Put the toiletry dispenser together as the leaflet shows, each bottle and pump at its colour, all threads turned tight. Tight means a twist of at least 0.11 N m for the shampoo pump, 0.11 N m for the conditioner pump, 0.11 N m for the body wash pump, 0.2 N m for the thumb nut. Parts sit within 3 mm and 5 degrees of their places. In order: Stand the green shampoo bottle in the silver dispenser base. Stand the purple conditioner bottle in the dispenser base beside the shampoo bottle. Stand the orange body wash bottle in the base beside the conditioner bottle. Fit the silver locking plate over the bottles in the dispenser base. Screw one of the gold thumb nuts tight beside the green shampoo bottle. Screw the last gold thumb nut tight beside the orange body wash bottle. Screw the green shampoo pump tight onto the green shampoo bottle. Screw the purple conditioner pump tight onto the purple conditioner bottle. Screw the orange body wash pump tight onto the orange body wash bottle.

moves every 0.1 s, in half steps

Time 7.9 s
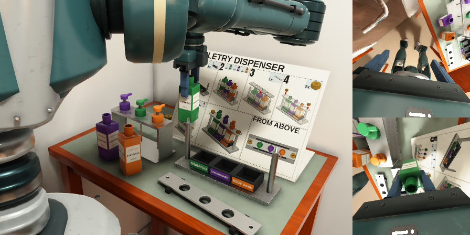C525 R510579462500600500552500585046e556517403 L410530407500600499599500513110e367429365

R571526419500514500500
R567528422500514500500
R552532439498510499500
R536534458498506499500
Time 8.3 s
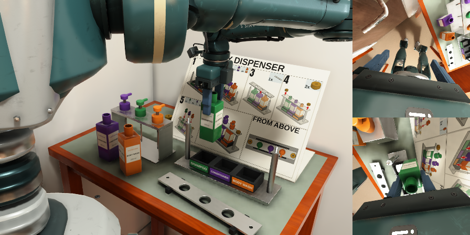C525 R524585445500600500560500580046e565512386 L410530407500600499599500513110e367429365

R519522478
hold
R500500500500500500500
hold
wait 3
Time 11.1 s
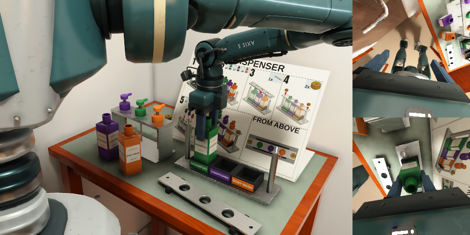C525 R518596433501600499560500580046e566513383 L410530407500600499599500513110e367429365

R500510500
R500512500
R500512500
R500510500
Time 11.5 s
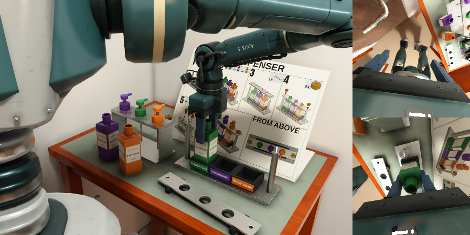C525 R518598433501600499560500580046e566513383 L410530407500600499599500513110e367429365

R500500500
hold
hold
hold
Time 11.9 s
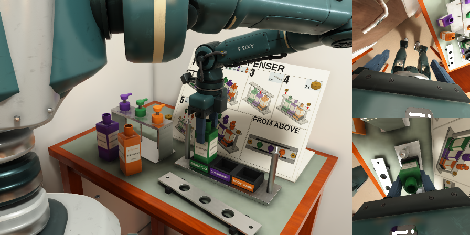C525 R518598433501600499560500580046e566513383 L410530407500600499599500513110e368429365

hold
hold
R500500500500500500510
hold
hold
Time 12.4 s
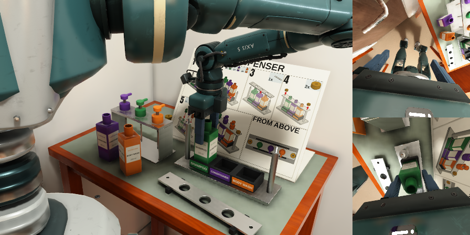C525 R518598433501600499560500580056e566513383 L410530407500600499599500513110e367429365

hold
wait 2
R500466500500500500510
R496432500
R480422504
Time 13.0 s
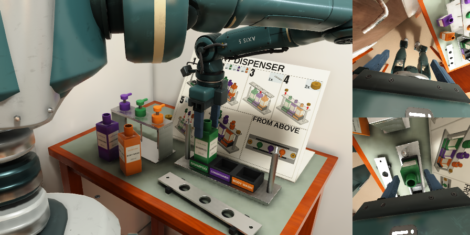C525 R518591433501600499561500580066e566511382 L410530407500600499599500513110e367429365

R461432508
R436450513499502502500
R415466519
R405478521
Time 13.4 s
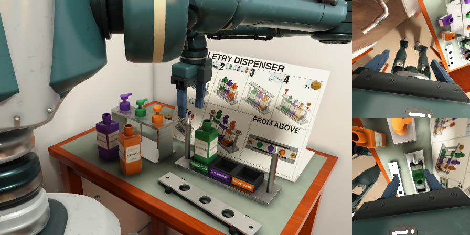C525 R505579436500600499561501579066e563514390 L410530407500600499599500513110e367429365

R404484520
R404486520
R403488521e435530579
R403488521e429520577
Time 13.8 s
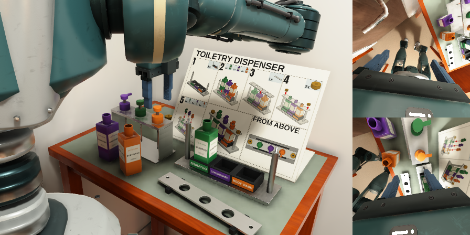C525 R484576440500600499561500579066e551523407 L410530407500600499599500513110e368429365

R403488521
R404490520
R405494521502502501500
R413508518
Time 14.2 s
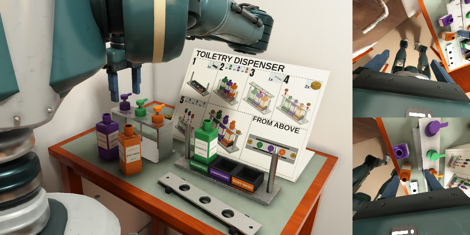C525 R463574445500600500562500579066e533526422 L410530407500600499599500513110e368429365

R426522515
R450536511
R475540506
R492526503
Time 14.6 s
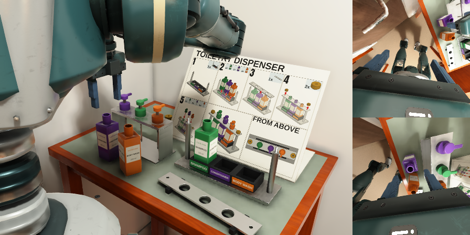C525 R451581448500600500562500578066e523530426 L410530407500600499599500513110e368429365

hold
R500502500
hold
hold
hold
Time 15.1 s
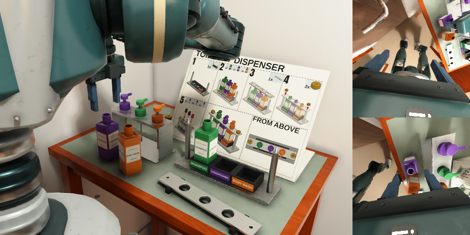C525 R451582448500600500562500579066e523531426 L410530407500600499599500513110e367429365

R500526500500498500500
R500554500
R498568499
R497568501500498500500
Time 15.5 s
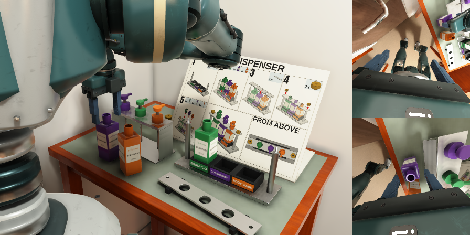C525 R451593448500600500561500579066e522535425 L410530407500600499599500513110e367429365

R497558501
R498544499
R498524499
hold
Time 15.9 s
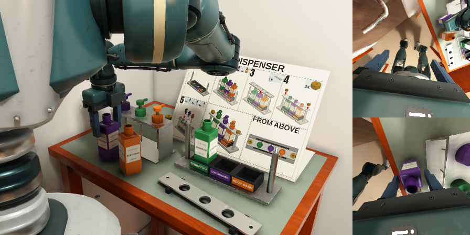C525 R450601448500600500560500580066e521539423 L410530407500600499599500513110e367429365

R500500500
hold
R502500501500500500476
hold
hold
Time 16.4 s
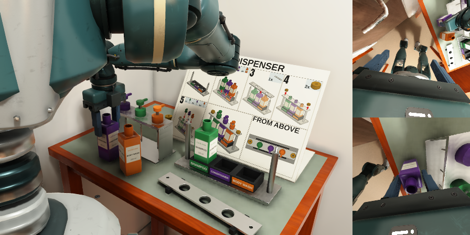C525 R451601448500600500560500580050e521539423 L410530407500600499599500513110e367429365

hold
hold
hold
R500500500500500500495
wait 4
R501458498500518500500
R504416497500540500500
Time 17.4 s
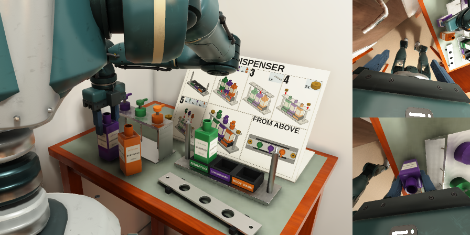C525 R451598448500600500564500576046e521538423 L410530407500600499599500513110e368429365

R508394497499556502500
R513394495497566501500
R524394492498572499500
R537400487498572499500e533446505
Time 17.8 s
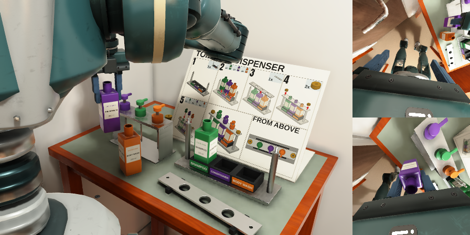C525 R454575447500600500592500538046e525531425 L410530407500600499599500513110e367429365

R555410482498572499500e553430497
R572424480498572499500e568436480
R588448474498574499500e580454459
R600468473500574500500
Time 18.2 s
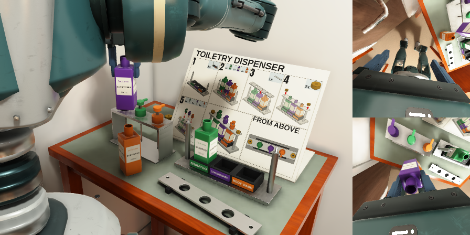C525 R469558442500600500599500484046e539518421 L410531407500600499599500513110e367429365

R605484476499572502500
R610492480497572501500
R610494485498572499500
R610494489498572499500
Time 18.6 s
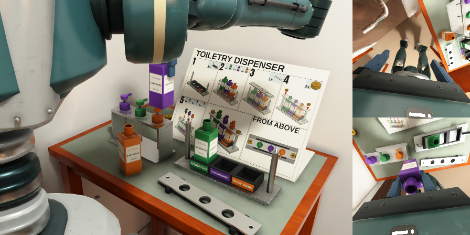C525 R492555438500600500576500435046e557513402 L410530407500600499599500513110e367429365

R610494489498572499500
R612496490500572500500
R609500491500572500500
R607510490500572500500
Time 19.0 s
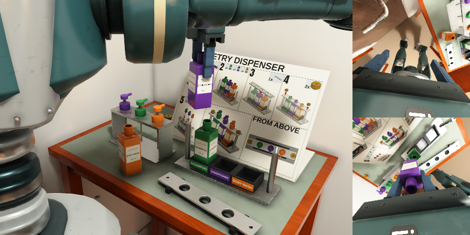C525 R516555435499600500531500405046e567505380 L410530407500600499599500513110e367429365

R598532490500572500500
R585558490498572499500
R563582493498572499500
R542596496500570500500
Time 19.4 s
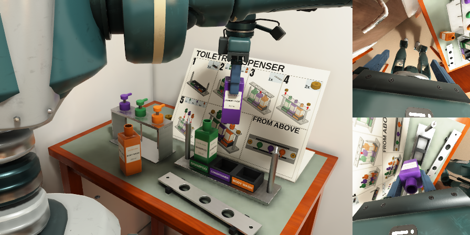C525 R535566433500600500476499403046e570499367 L410530407500600499599500513110e367429365

R526602497500566500500
R513596500500558500500
R504570500500536500500
R500544500500514500500
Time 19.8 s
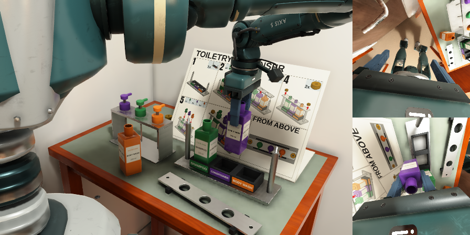C525 R539586432500600500440500420046e569502370 L410530407500600499599500513110e367429365

R500520500
hold
hold
hold
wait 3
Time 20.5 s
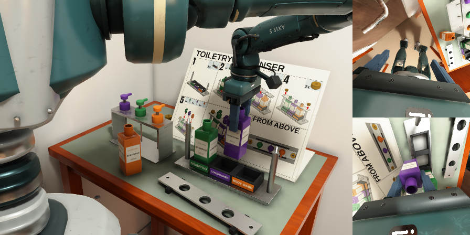C525 R539589432500600500439500421046e569503371 L410530407500600499599500513110e367429365

R484502479498500499500
R467504457496500498500
R466504452
R472502462
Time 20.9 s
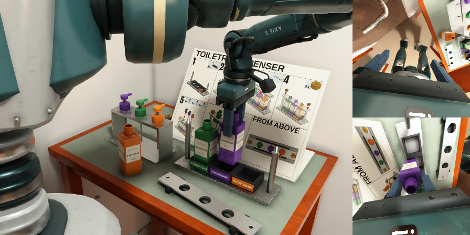C525 R533589425501600498439499421046e569501370 L410530407500600499599500513110e367429365

R484502479
hold
R498500499
hold
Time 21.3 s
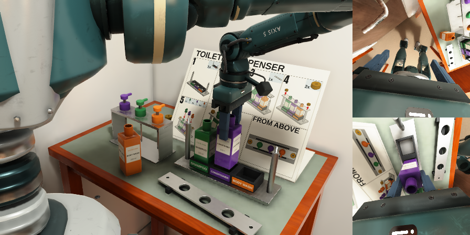C525 R531590422501600498439499421046e569501369 L410530407500600499599500513110e367429365

R500500500
R500502500
R500506500
R500510500
R500510500
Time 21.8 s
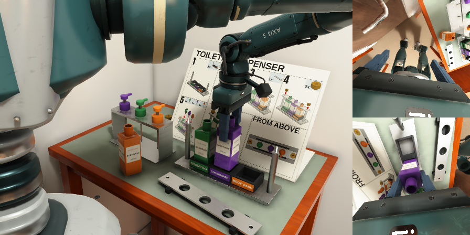C525 R531591422501600498439499421046e569501369 L410530407500600499599500513110e367429365

R500510500
R500512500
R500512500
R500512500
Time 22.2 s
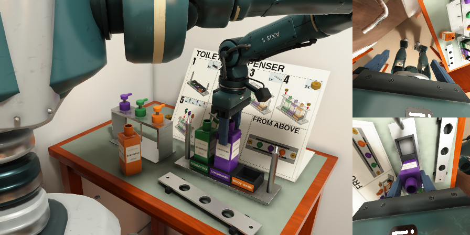C525 R531593422501600498439499421046e569502370 L410530407500600499599500513110e367429365

R500512500
R500510500
R500510500
R498512499
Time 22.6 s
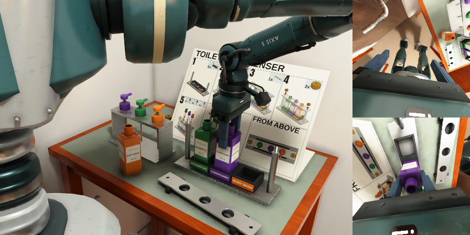C525 R531596422501600498439499421046e569503371 L410530407500600499599500513110e367429365

R498512499
R500510500
R500510500
R500510500
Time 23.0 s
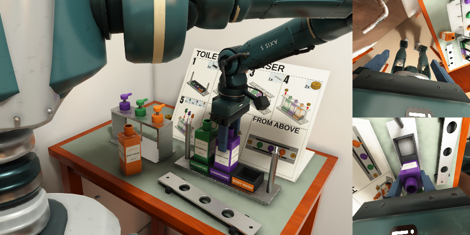C525 R531598423501600498439499421046e569504372 L410530407500600499599500513110e367429365

R500500500
hold
hold
hold
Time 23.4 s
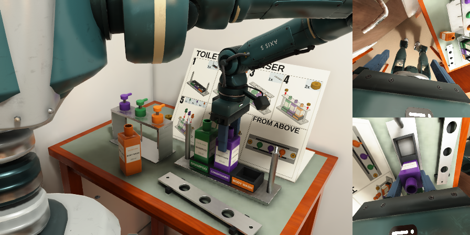C525 R531598423501600498439499421046e569504372 L410530407500600499599500513110e367429365

hold
hold
R501500498500500500510
hold
hold
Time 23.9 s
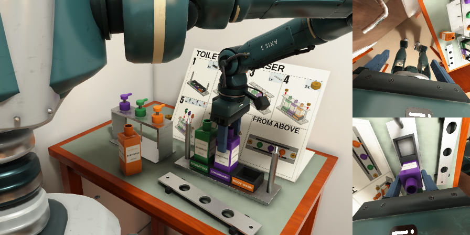C525 R531598422501600498439499421056e569504372 L410530407500600499599500513110e367429365

hold
hold
hold
R500462500500496500510
R497424501500488500500
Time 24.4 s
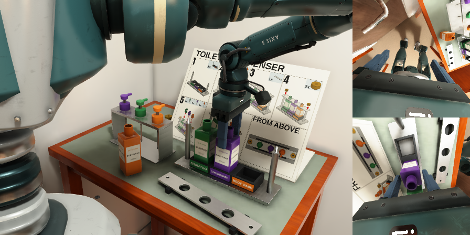C525 R531592422501600498441499419062e569503371 L410530407500600499599500513110e367429365

R484410501500472500500
R465416503500458500500
R438436508500452500500
R413460509500450500500
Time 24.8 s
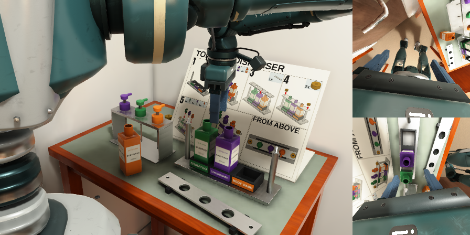C525 R521576424501600499468499405066e569500369 L410530407500600499599500513110e367429365

R399482511502448501500
R395496514502448501500
R395502514499450502500
R394502513499450502500e453562597
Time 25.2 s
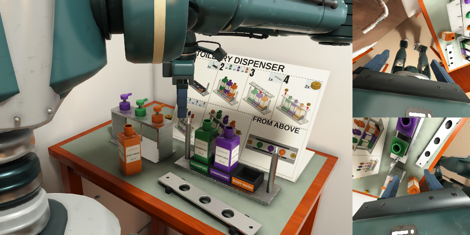C525 R498575427501600499506499400066e564514387 L410530407500600499599500513110e367429365

R394500513502450501500
R394500513502448501500
R396506512500452500500
R406514510500460500500
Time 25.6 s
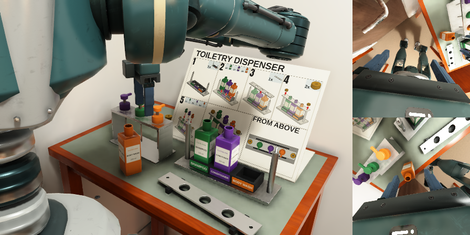C525 R476576430501600500542499409066e550526408 L410530407500600499599500513110e367429365

R432526507499476502500
R460534505
R483524503
R496510500
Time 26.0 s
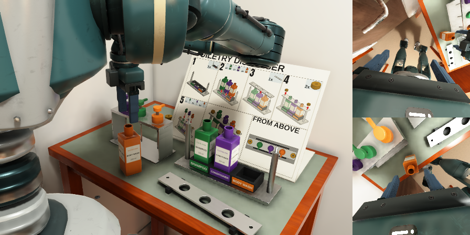C525 R468582431500600499548499412066e541531414 L410530407500600499599500513110e367429365

R501502498502500501500
R501500498
hold
hold
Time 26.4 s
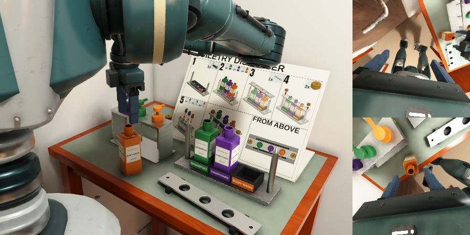C525 R468582431500600500548500412066e541531414 L410530407500600499599500513110e367429365

R499526502
R499554502500498500500
R500566500
R500566500500498500500
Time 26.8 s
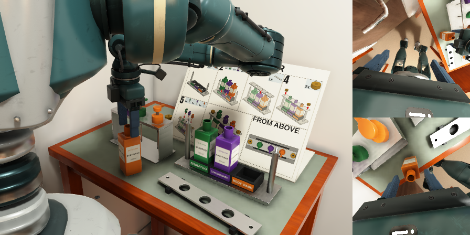C525 R468593431500600500549500413066e541535412 L410530407500600499599500513110e367429365

R500558500e496514494
R500544500
R499524502
R500506500
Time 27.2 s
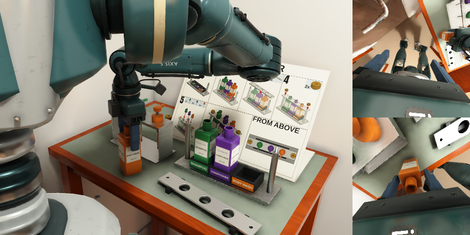C525 R468601431500600500550500413066e540538411 L410530407500600499599500513110e367429365

hold
hold
R500500500500500500476
hold
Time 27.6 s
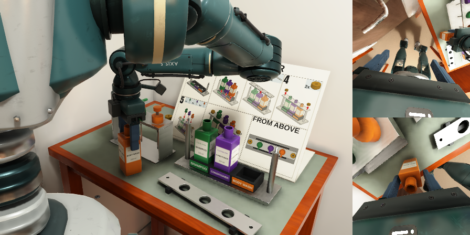C525 R468601431500600500550500413057e540538411 L410530407500600499599500513110e367429365

hold
hold
hold
hold
R500500500500500500495
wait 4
R502460501
